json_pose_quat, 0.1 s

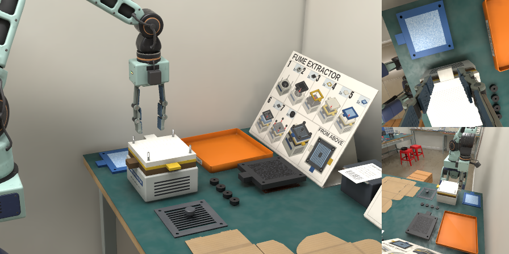R 482 140 155, 0 1 -100, 100 2 0, 52. Base. Camera -48 -1366 806, 37 85 -38, 92 -39 1
{"arm": {"position": [0.482, 0.140, 0.155], "rotation": [0.001, -0.701, -0.713, -0.003], "gripper": 0.052}, "base": [0.000, 0.000, 0.000]}

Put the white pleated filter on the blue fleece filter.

{"arm": {"position": [0.482, 0.140, 0.150], "rotation": [0.000, -0.700, -0.714, -0.003]}}
